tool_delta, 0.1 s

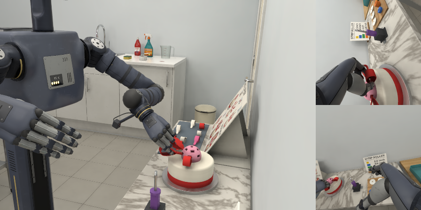R -205 225 546, 44 64 63, 82 0 -57, 96, tips 15 -12 123, 21 106 124, 4 106 125, -13 107 122, -28 104 102. L 52 427 884, 63 77 9, -20 5 98, 3, tips 15 -33 124, 16 -58 125, 7 -43 69, -10 -41 61, -21 -39 56. Base. Camera 545, 1 29 96, 100 -2 0

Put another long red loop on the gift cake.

R500500500t500500500i500500500m500500500r500500500 L495500507500500500497t501498500i500502499m500500500r500500500l501500501 B500500500
